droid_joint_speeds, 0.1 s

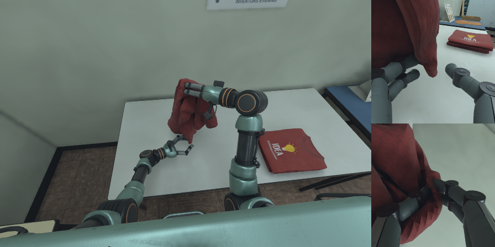R joints 10 -9 129 36 -82 -78, 545 -62 504, 67 66 -34, -32 68 66, 2, tips 0 -10 146, 12 7 147, -12 12 148. L joints 12 -9 46 89 -61 -31, 509 -63 152, 38 -92 -14, -92 -38 1, 36, tips 0 26 146, 12 -27 147, -12 -27 147. Torso joints 888. Base. Head -6 54. Camera 126 -7 879, 58 -6 -81, -10 -100 0

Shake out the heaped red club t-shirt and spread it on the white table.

[0.00, 0.00, 0.00, 0.00, 0.00, 0.00, 1.00, 0.000, 0.000, 0.000, 0.000, 0.000, 0.000, 0.000, 0.000, 0.000, 0.00, 0.00, 0.00, 0.00, 0.00, 0.00, 0.79, 0.000, -0.016, 0.000, 0.000, 0.013, 0.000, 0.000, 0.013, 0.000, 0.000, 0.000, 0.000, 0.00, 0.00, 0.00]
